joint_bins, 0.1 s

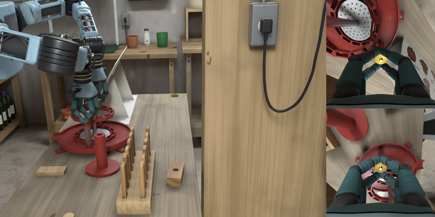R joints 81 41 -102 126 74 -80 -64, 337 -97 135, 0 0 -100, -88 47 0, 0, tips 19 -6 130, 19 5 130, -19 2 130, -19 -4 129. L joints 105 34 -124 119 89 -62 20, 381 113 135, 0 0 -100, -49 87 0, 0, tips 19 4 130, 19 -7 130, -19 -6 129, -19 6 130. Torso joints 747. Base. Camera 387 -1365 596, 16 93 -33, 98 -18 -3

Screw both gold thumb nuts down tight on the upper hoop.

128 128 128 128 128 128 129 0 128 121 130 128 138 132 128 138 132 128 119 132 128 128 128 128 128 128 127 0 128 136 130 128 118 131 128 119 131 128 137 132 128 128 128 128
